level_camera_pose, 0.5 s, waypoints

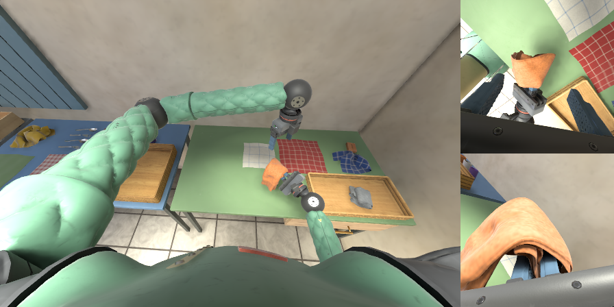R 225 638 400, -55 3 83, 54 -75 39, 8. L 207 473 427, 2 100 -3, 83 0 56, 90. Base. Head 0 52. Camera 1667, 0 79 61, 100 0 0
R556659350445503583554425539008 L552618357502600497583500556090 B500500500 E500500

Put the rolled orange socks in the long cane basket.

R556660350445503583554425539007 L552618357501600498583500555090 B500501500
